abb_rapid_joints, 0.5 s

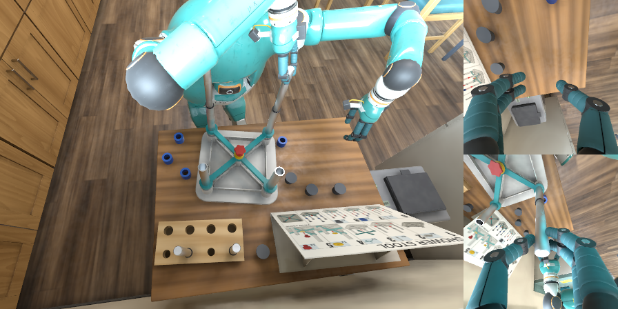R joints 149 40 -56 112 112 -94 -28, 319 80 377, 19 26 -95, -77 64 2, 15, tips 0 -17 145, 12 15 146, -12 16 146. L joints 113 93 -66 116 -75 95 -158, 460 300 198, -1 1 -100, -87 49 1, 49, tips 0 34 145, 12 -32 146, -12 -32 146. Torso joints 313. Base. Camera 669 -243 787, -40 20 -89, 38 92 4
T_ROB_R: MoveAbsJ [149.0,39.9,-55.7,111.6,112.2,-93.7,-27.7], vmax, fine, tool0;
T_ROB_R: g_MoveTo 15.3;
T_ROB_R: Set_thumb [0.0,-17.2,145.1];
T_ROB_R: Set_index [11.5,15.0,146.1];
T_ROB_R: Set_middle [-11.5,15.5,146.4];
T_ROB_L: MoveAbsJ [113.4,92.8,-66.3,115.9,-74.9,95.0,-158.2], vmax, fine, tool0;
T_ROB_L: g_MoveTo 48.8;
T_ROB_L: Set_thumb [0.0,33.7,145.4];
T_ROB_L: Set_index [11.5,-32.2,146.1];
T_ROB_L: Set_middle [-11.5,-32.1,146.2];
Set_torso [313.0];
Set_base [0.0,0.0,0.0];

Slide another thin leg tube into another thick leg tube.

T_ROB_R: MoveAbsJ [151.1,40.1,-55.4,108.6,114.0,-94.9,-29.4], vmax, fine, tool0;
T_ROB_R: g_MoveTo 31.0;
T_ROB_R: Set_thumb [0.0,-25.0,144.6];
T_ROB_R: Set_index [11.5,23.6,146.0];
T_ROB_R: Set_middle [-11.5,23.4,146.3];
T_ROB_L: MoveAbsJ [113.3,92.8,-66.4,115.9,-74.9,94.9,-158.2], vmax, fine, tool0;
T_ROB_L: g_MoveTo 48.9;
T_ROB_L: Set_thumb [0.0,33.5,145.3];
T_ROB_L: Set_index [11.5,-32.5,146.2];
T_ROB_L: Set_middle [-11.5,-32.4,146.1];
